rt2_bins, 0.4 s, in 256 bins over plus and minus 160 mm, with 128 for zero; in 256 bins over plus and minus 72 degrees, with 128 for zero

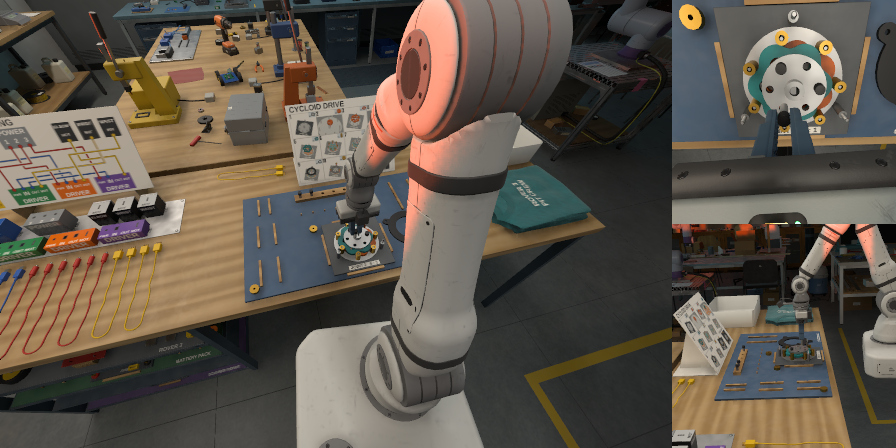R 433 33 114, 1 0 -100, 19 -98 0, 12. Base. Head -6 52. Camera -3 141 708, 61 -7 -79, -11 -99 0

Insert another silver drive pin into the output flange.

0 119 128 117 128 127 127 254 128 128 128 128 128
